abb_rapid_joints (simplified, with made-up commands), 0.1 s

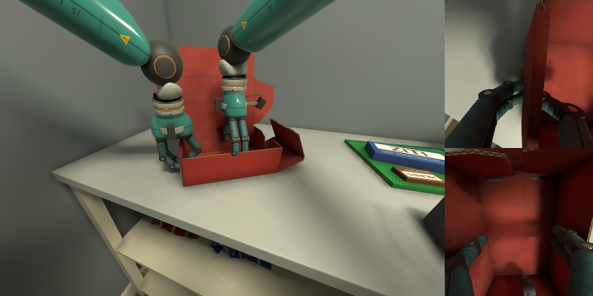R joints 105 19 -113 49 -58 66 29, 572 -27 874, 1 0 -100, -97 -24 -1, 108, tips 0 -63 146, 12 63 147, -12 62 147. L joints 104 38 -114 83 -81 52 -14, 531 117 842, 14 4 -99, 22 -98 -1, 3, tips 0 23 142, 12 3 144, -12 3 143. Torso joints 482. Base. Head 0 28. Camera 198 0 1066, 88 0 -47, 0 -100 0
T_ROB_R: MoveAbsJ [104.6,18.6,-112.6,49.1,-57.7,65.7,29.1], v10, fine, tool0;
T_ROB_R: g_MoveTo 107.9;
T_ROB_R: Set_thumb [0.0,-62.7,145.8];
T_ROB_R: Set_index [11.5,62.5,146.9];
T_ROB_R: Set_middle [-11.5,62.0,146.7];
T_ROB_L: MoveAbsJ [104.0,37.6,-114.3,82.9,-81.4,52.4,-14.0], v10, fine, tool0;
T_ROB_L: g_MoveTo 2.6;
T_ROB_L: Set_thumb [0.0,22.5,142.5];
T_ROB_L: Set_index [11.5,2.8,144.0];
T_ROB_L: Set_middle [-11.5,2.9,142.8];
Set_torso [482.0];
Set_base [0.0,0.0,0.0];
Set_head [0.1,27.9];

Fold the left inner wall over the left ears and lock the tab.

T_ROB_R: MoveAbsJ [104.5,18.7,-112.4,48.5,-57.4,65.7,29.8], v60, fine, tool0;
T_ROB_R: g_MoveTo 108.3;
T_ROB_R: Set_thumb [0.0,-62.5,145.4];
T_ROB_R: Set_index [11.5,62.4,147.0];
T_ROB_R: Set_middle [-11.5,63.1,146.5];
T_ROB_L: MoveAbsJ [103.1,36.6,-114.8,81.9,-81.6,52.5,-14.3], v150, fine, tool0;
T_ROB_L: g_MoveTo 0.0;
T_ROB_L: Set_thumb [0.0,-5.8,130.0];
T_ROB_L: Set_index [11.5,23.4,131.0];
T_ROB_L: Set_middle [-11.5,20.4,132.0];
Set_torso [480.9];
